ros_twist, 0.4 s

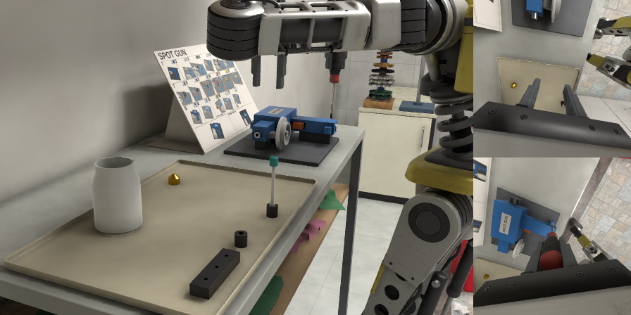R 366 -108 230, 2 -1 -100, -58 -81 -1, 29. L 329 231 223, 0 0 -100, -97 -26 0, 46. Base. Camera -328 1050 391, 64 -70 -31, -74 -68 1

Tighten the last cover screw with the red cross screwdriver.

right_twist: {linear: {x: -0.001, y: 0.000, z: 0.000}, angular: {x: 0.00, y: 0.00, z: 2.23}}
right_gripper: {position: 0.019}
left_twist: {linear: {x: 0.000, y: 0.000, z: 0.000}, angular: {x: 0.00, y: 0.00, z: 0.00}}
left_gripper: {position: 0.046}
cmd_vel: {linear: {x: 0.000, y: 0.000}, angular: {z: 0.000}}
